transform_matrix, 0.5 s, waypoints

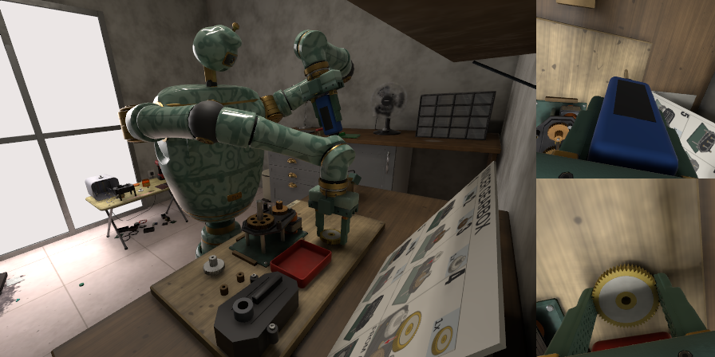R 546 54 47, 0 0 -100, 98 20 0, 54. L 433 180 321, 30 6 -95, 93 19 30, 42. Base. Camera 893 -402 390, -76 57 -31, 62 79 -6
right matrix: -0.203 0.979 -0.001 0.546 0.979 0.203 -0.002 0.054 -0.002 -0.002 -1.000 0.047; gripper: 0.054
left matrix: -0.200 0.934 0.295 0.433 0.980 0.190 0.064 0.180 0.004 0.302 -0.953 0.321; gripper: 0.042
base: 0.000 0.000 0.000

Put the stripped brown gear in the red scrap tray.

right matrix: -0.204 0.979 -0.003 0.545 0.979 0.204 -0.003 0.053 -0.003 -0.004 -1.000 0.050; gripper: 0.072
left matrix: -0.200 0.934 0.296 0.432 0.980 0.190 0.065 0.180 0.004 0.303 -0.953 0.322; gripper: 0.032
